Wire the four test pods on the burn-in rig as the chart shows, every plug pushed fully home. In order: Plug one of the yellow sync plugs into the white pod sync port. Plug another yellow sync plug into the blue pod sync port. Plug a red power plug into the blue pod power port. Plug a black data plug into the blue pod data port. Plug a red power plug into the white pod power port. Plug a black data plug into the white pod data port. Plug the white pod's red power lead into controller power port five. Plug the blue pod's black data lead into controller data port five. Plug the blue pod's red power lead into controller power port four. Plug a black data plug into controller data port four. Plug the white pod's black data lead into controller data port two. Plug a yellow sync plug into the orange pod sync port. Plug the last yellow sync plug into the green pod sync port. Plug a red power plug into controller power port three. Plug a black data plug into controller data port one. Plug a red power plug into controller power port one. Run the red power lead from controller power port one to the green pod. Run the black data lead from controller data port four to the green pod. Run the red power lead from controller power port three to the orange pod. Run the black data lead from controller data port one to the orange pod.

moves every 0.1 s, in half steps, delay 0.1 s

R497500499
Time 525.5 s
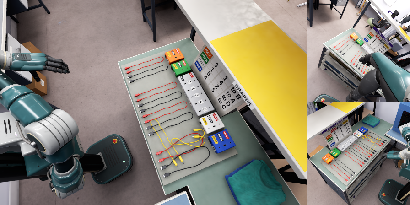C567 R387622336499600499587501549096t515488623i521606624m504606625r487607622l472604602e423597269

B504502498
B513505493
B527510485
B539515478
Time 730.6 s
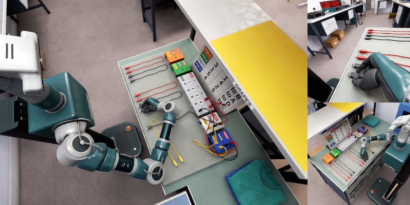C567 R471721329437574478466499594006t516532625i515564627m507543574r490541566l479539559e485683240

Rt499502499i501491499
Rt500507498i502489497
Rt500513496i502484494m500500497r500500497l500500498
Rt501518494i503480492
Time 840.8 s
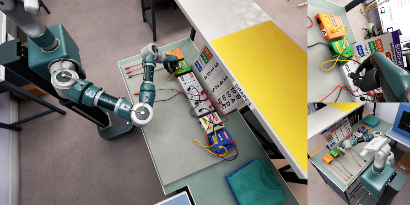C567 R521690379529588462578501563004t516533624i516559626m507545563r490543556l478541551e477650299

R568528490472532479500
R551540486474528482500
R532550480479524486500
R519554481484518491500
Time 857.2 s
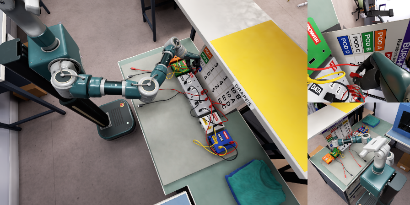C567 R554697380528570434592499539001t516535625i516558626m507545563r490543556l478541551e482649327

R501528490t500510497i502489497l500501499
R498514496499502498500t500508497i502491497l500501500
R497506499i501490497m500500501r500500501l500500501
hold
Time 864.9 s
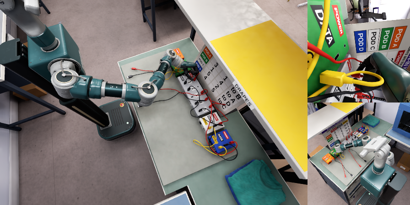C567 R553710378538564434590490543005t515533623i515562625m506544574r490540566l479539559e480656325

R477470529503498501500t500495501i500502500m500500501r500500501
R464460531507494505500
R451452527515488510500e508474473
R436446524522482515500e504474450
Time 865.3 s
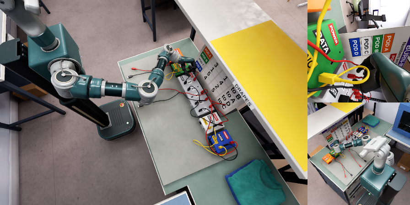C567 R548704383539567437589491545010t515529624i516564625m506543575r490540566l479539560e481654326

R426442520529478520500e499478432
R418450517532474526500e494484426
R416460516533472527500
R416474516532472530500
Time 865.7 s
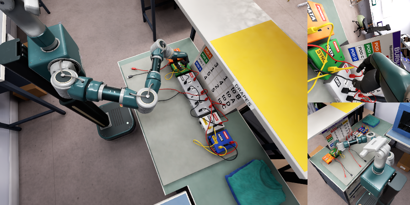C567 R533694388536584459581493558010t515528624i516564625m506544575r490540566l479539560e481650313

R416486516532472533500
R414494517533472535500
R415498519531472536500
R417504518529472537500
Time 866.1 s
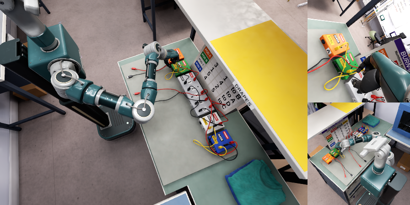C567 R516691393521597486570495572010t515528624i516564625m506544575r490540566l479539560e478650300

R417508520527474538500
R417514520526474538500e483512468
R417518520524472539500e484512475
R419522519523474542500
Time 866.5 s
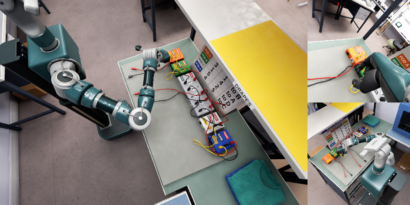C567 R498693397496600506556498583010t515528624i516564625m506544575r490540566l479539560e474653293

R420526521521474543500
R425532521519476540500
R427538521517476539500
R432546521514478538500
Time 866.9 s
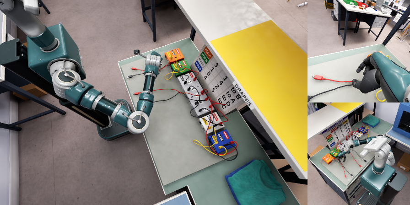C567 R481699401466593516540499591010t515528624i516564625m506544575r490540566l479539560e471658290

R438550520512480534500
R443550517510482531500
R449546514508484527500
R463534511504488520500
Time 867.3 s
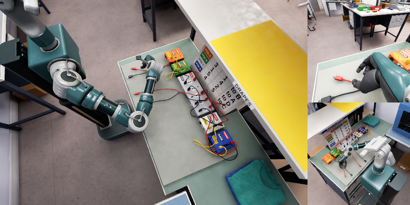C567 R468709405442580517527500596010t515528624i516564625m506544575r490540566l479539560e468667294

R474522507502492512500
R487510505501496506500
hold
hold
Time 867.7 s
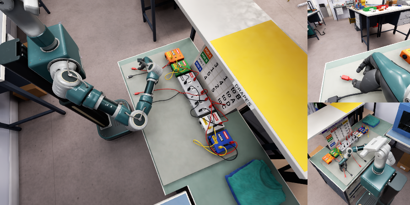C567 R463713406435574515522500597010t515528624i516564625m506544575r490540566l479539560e467673297

hold
hold
R498500501
R498502501
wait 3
R490504503
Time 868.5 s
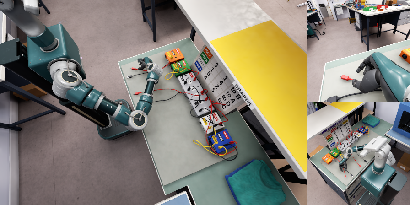C567 R463713406435574515522500597010t515528624i516564625m506544575r490540566l479539560e466673297

R482510505
R468518508
R460522510
R459526509
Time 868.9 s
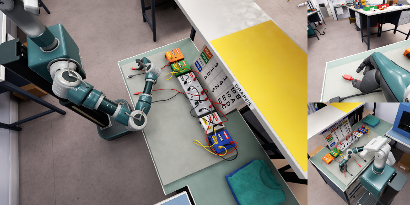C567 R459715407435574515522500597010t515528624i516564625m506544575r490540566l479539560e466674297

R465526508
R473522505e496508500
R484520504e498504501
R493514504
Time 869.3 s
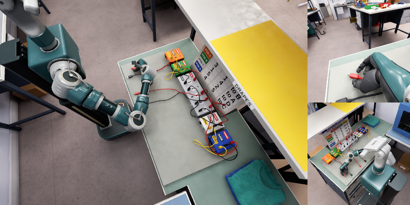C567 R453720408435574515522500597010t515528624i516564625m506544575r490540566l479539560e464677297

R495510503
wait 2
Rt499505500i500497500
hold
Ri500496500
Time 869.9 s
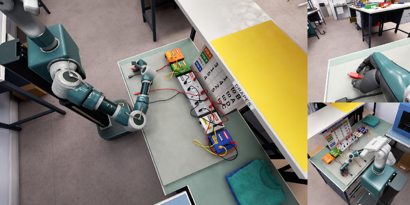C567 R453722409435574515522500597011t516528624i516564625m506544575r490540566l479539560e464677298

Rt498506499i500496500
Ri500496500
Rt498506499i500496500
Rt498506500i500495500
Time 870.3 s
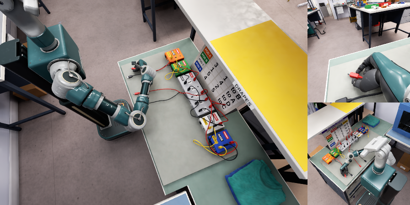C567 R452722409435574515522500597006t517530625i516559625m506544575r490540566l479539560e464677298

Rt498506500i500495500
Rt499504499i501497499m500500499
R494506501t499510496i502491496m500500498r500500498l500500498
Rt500515494i503486494m500500497r500500497l500500497
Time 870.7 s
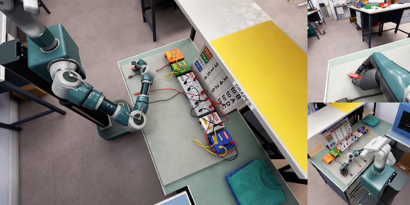C567 R453721409435574515522500597003t517532626i516557626m506544575r490540566l479539560e464677298

Rt499517494i502486494m500500497r500500497
Rm500500497r500500497l501500497
Ri502487495m500500497r500500497
Rm500500497r500500497l501501498
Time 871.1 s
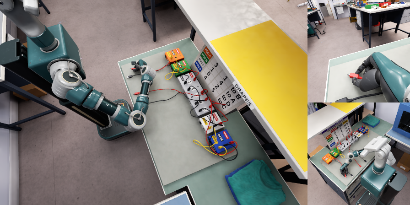C567 R452722409435574515522500597002t517532624i516555625m506544571r490540563l479539557e464677298

Rm500500497r500500497l500500498
hold
R495500503t500517495m500500497r500501497l500500498
R495494503
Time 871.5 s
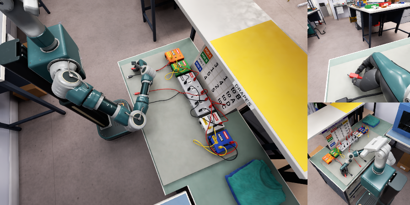C567 R452722409435574515522500598002t517533624i517555625m506544567r490540559l479539554e464677298

R501478502500504496500m500500497l500501498
R509458500497508490500t500513496i501488496r500501499
R520440498494512481500t500508497i500493497m500501498l500501499
R529428498491518471500t501507498i501494498r499502499l500501500
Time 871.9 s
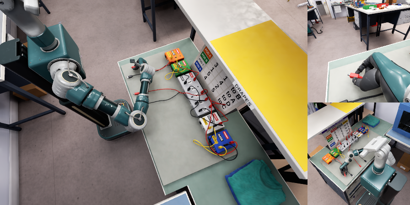C567 R454716409439577516526501597002t516534624i516557625m506544564r490541557l478540552e465674297

R541424500487524464500i501493498
R553428501483528461500t501509497i501491497l500501500
R567436502480528459500t501511497i502489496
R579446503476528461500t501512496i502488495
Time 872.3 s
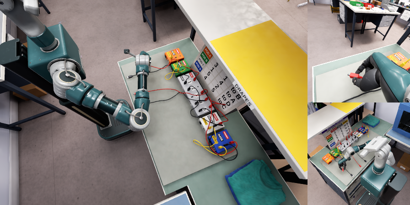C567 R465702408464592516542501591002t516533624i516557625m506545563r490543556l478542551e471664295

R586454503474528462500t501514496i502487495
R589460504474528462500t501516495i502485494
R593464504473528462500
R596470505471528463500e527458558
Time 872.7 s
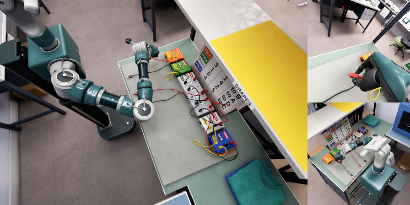C567 R485693409492600503560502580002t516534624i516556625m506545563r490543556l478542551e477655303

R600478504469528464500e525456566
R606488506466528466500e520462571
R610496506463526470500e515470578
R613504507462526473500e511474587
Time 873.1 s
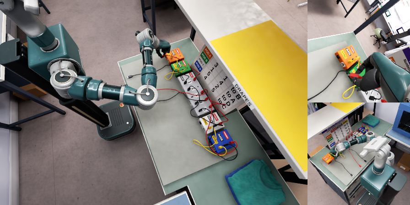C567 R507689408515597480575502566002t516534624i516556625m506545563r490543556l478542551e482647316

R616510507462528473500e505478593
R617512507462528473500e498482597
R607516503463526474500
R591528496465524478500
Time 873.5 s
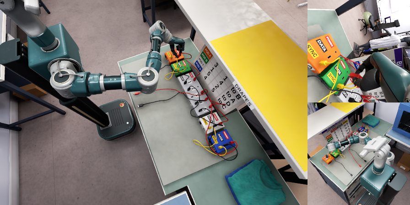C567 R532690409525584452587502549002t516534624i516556625m506545563r490543556l478542551e483642335

R567540489470518482500
R542552481476514486500
R522554479484510491500
R510552481488508495500
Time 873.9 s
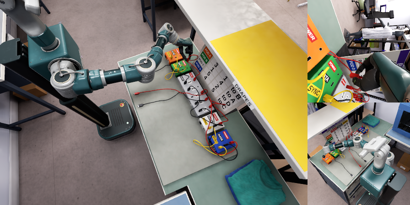C567 R545697405527570434593500537002t516534624i516556625m506545563r490543556l478542551e480644350

R504538486494504497500t502513496i502488496l500500499
R499524494t501508498i501493498
R498510496t501506498i501494498l501500500
Rm500500501
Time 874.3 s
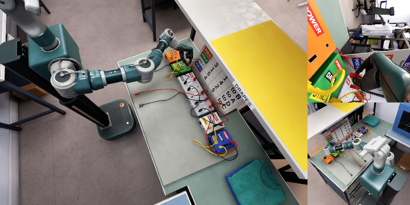C567 R546704403526567430594500535002t517534624i516557626m506545563r490543556l478542551e478649353

Rr500500501l501500501
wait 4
R496498500
hold
hold
hold
